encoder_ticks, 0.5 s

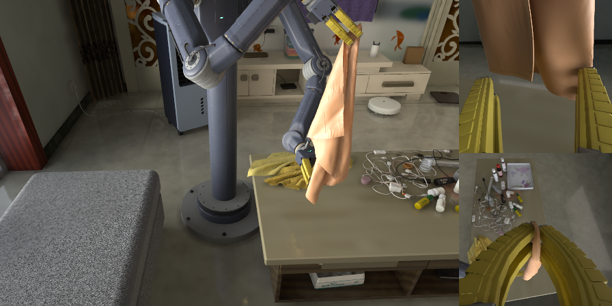R joints 64 18 -36 103 88 -107 -133, 699 -20 1204, 54 54 -64, 71 -71 0, 0. L joints 44 8 -102 58 -37 -67 -32, 703 -20 711, 97 -24 -9, -24 -97 0, 105. Camera 1270 -849 1455, -68 48 -56, 58 82 -1
2781,2250,1638,3225,3051,829,534,0,2549,2144,888,2707,1629,1286,1687,105

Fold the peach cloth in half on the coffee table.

2781,2250,1638,3225,3051,830,534,0,2549,2144,888,2707,1629,1286,1687,105
